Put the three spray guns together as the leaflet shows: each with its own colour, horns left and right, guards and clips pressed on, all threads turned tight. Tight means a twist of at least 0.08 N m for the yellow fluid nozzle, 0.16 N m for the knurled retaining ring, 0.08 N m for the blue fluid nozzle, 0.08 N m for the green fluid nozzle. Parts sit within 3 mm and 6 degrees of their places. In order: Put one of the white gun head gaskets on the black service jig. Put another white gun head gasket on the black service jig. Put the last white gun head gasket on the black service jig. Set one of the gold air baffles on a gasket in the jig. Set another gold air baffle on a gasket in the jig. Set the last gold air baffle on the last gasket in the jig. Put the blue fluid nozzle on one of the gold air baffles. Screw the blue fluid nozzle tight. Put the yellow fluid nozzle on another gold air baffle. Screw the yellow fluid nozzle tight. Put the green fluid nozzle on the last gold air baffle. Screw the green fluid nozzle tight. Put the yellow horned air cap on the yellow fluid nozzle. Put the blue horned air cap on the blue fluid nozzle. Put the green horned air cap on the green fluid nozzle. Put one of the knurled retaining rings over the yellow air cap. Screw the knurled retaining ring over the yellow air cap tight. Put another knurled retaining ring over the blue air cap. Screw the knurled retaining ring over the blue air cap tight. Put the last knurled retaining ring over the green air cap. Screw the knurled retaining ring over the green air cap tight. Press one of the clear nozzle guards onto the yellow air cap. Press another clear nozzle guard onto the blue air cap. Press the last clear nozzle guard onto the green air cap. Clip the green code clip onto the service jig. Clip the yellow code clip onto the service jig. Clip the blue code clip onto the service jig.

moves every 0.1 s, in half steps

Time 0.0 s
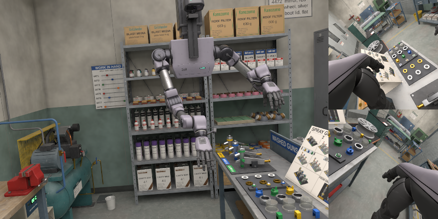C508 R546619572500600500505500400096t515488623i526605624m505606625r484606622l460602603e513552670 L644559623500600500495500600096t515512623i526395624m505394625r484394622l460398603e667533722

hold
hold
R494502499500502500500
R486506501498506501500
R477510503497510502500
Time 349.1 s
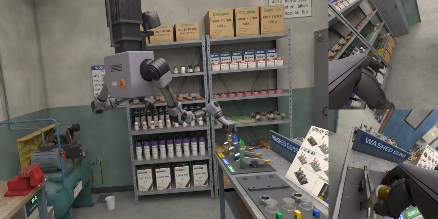C508 R602614694500600501579501438038t515519624i523572625m505572626r488542556l472540551e516567658 L464579786500600500424500435096t515512623i526395624m505394625r484394622l460398603e371554744

R502500499498600501500
R502500499498600501500
R500500497498576501500
R500498497500540500500
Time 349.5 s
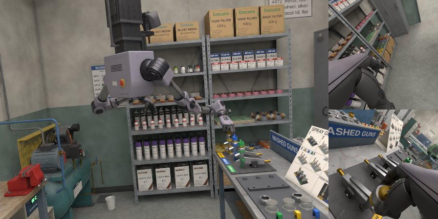C508 R602614694501600500528499404038t514519624i523572625m505572626r488542556l472540551e531552669 L464579786500600500424500435096t515512623i526395624m505394625r484394622l460398603e371554744

R499498498501510502500
hold
R502500499
hold
hold
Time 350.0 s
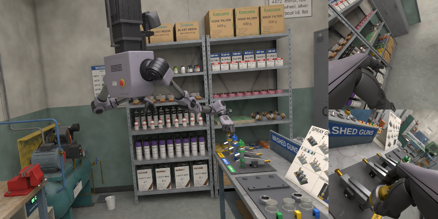C508 R602614694500600500527500404038t515519624i523572625m505572626r488542556l472540551e532550670 L464579786500600500424500435096t515512623i526395624m505394625r484394622l460398603e371553744

R500500500500498500500t501509499i500496500m500496499
R500500500500496500500t500501500i500499500m500499500
R500500500500496500500t500499500i500501500m500501500
R500500500500490500500
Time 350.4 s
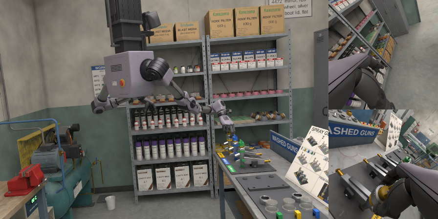C508 R602614694500600500529500404042t515517624i523573625m505573626r488542556l472540551e532551669 L464579786500600500424500435096t515512623i526395624m505394625r484394622l460398603e371553744

R501500502500456500500t500500499i500501500m500501500
R501502502500420500500t500499500i500501500m500501500
R497502500500406500500t500497500i500503500m500503500
R499500498500402500500
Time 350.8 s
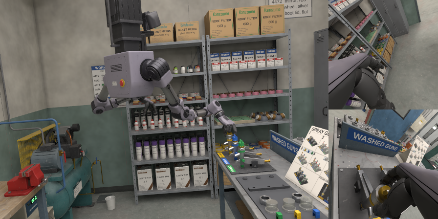C508 R602614694499600500577501436046t515515624i523575625m505576626r488542556l472540551e520563662 L464579786500600500424500435096t515512623i526395624m505394625r484394622l460398603e371553744

R500500500502402499500t500499500
R500500500502400499500t500501500i500501500m500502499r500499505l500499504
R500500500502402499500i500501500r500498506
R500500500502400499500r500499508l500499505
